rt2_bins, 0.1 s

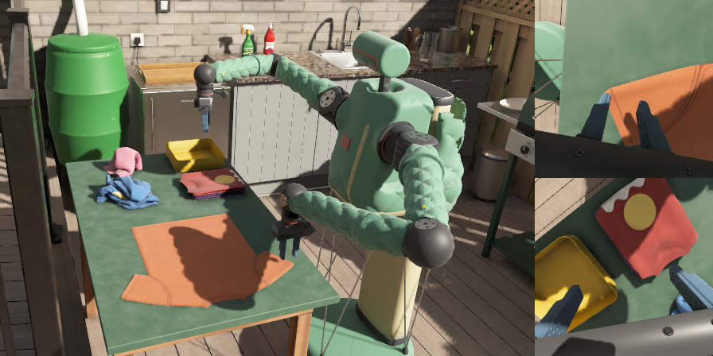R 527 -514 1038, -1 12 -99, 39 91 11, 110. L 489 207 857, 0 0 -100, 100 0 0, 34. Base. Camera 1232 1521 1856, -40 -81 -44, -91 41 7

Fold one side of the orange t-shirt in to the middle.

0 131 137 120 130 130 118 0 128 128 128 128 128 128 176 128 128 128
